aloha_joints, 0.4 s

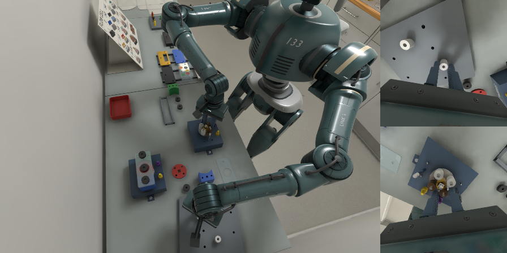R joints 97 13 -106 105 -87 74 65, 374 10 78, 0 0 -100, 43 -90 0, 26. L joints 80 31 -88 54 84 -83 -131, 602 268 40, -1 1 -100, 42 -91 -1, 21. Torso joints 410. Base. Camera 713 322 711, -35 -44 -83, -82 56 4
[1.396, 0.532, -1.528, 0.949, 1.470, -1.454, -2.288, 0.19, 1.685, 0.229, -1.845, 1.825, -1.524, 1.300, 1.133, 0.23, 0.410, 0.000, 0.000, 0.000]

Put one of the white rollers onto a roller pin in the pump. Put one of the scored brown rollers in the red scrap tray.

[1.397, 0.532, -1.528, 0.949, 1.470, -1.454, -2.288, 0.00, 1.685, 0.229, -1.845, 1.825, -1.524, 1.300, 1.132, 0.00, 0.410, 0.000, 0.000, 0.000]
